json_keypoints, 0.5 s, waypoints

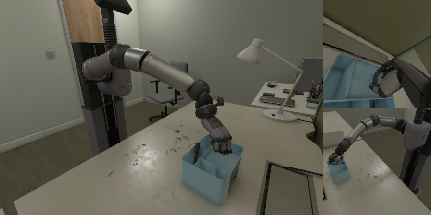R 706 -183 104, 7 4 -100, 78 -63 3, 0, tips 14 31 91, 15 46 92, 6 37 53, -9 36 47. Camera 774 -589 396, -53 77 -35, 83 56 -2
{"arm": {"points": [697.4, -188.3, 224.0, 698.1, -176.9, 104.1, 713.7, -189.4, 104.7], "thumb": [14.4, 30.8, 90.6], "index": [15.5, 46.0, 92.4], "middle": [5.7, 37.4, 53.4], "ring": [-8.5, 35.7, 47.5]}}

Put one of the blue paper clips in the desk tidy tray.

{"arm": {"points": [701.2, -191.6, 198.3, 703.6, -180.4, 78.4, 718.5, -193.7, 79.2], "thumb": [15.0, 35.2, 88.2], "index": [16.4, 41.0, 89.8], "middle": [5.7, 37.0, 53.7], "ring": [-8.5, 35.8, 47.4]}}
